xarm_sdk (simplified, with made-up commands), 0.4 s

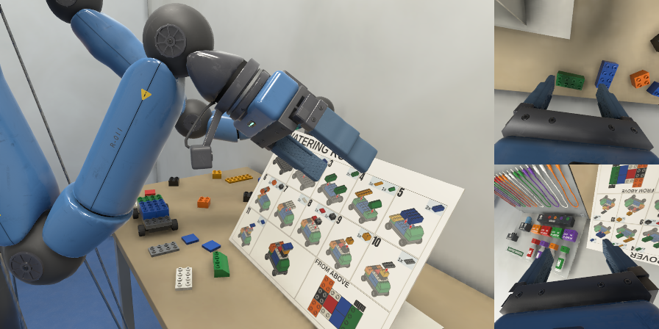R 552 -249 320, 81 -6 -58, -25 86 -44, 94. L 646 258 69, -1 0 -100, -46 89 1, 80. Base. Camera 432 -645 449, 4 95 -32, 100 -3 3
right.set_servo_cartesian([551.5, -248.8, 319.9, -143.1, 43.4, -136.6])
right.set_gripper_position(850)
left.set_servo_cartesian([646.0, 258.0, 68.6, 179.7, -0.4, -152.8])
left.set_gripper_position(719)
base.move(0.0, 0.0, 0.0)

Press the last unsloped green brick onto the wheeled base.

right.set_servo_cartesian([551.1, -248.7, 320.1, -143.1, 43.4, -136.6])
left.set_servo_cartesian([661.0, 250.8, 59.8, 179.8, 0.1, -154.8])
base.move(-0.2, 0.0, 0.0)
